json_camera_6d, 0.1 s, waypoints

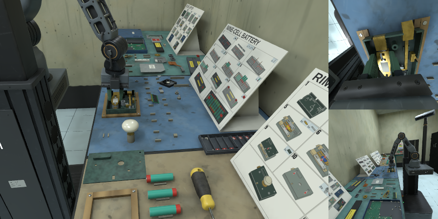R -186 -52 843, -12 81 58, 98 1 18, 30. Base. Camera 1225, 4 -86 -51
{"arm": {"position": [-0.186, -0.052, 0.843], "rotation": [-0.138, -0.587, 0.798, 0.983, 0.013, 0.180], "gripper": 0.030}, "base": [0.000, 0.000, 0.000]}

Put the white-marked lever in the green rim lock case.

{"arm": {"position": [-0.186, -0.053, 0.843], "rotation": [-0.138, -0.588, 0.797, 0.983, 0.015, 0.181], "gripper": 0.034}, "base": [0.001, 0.000, 0.000]}
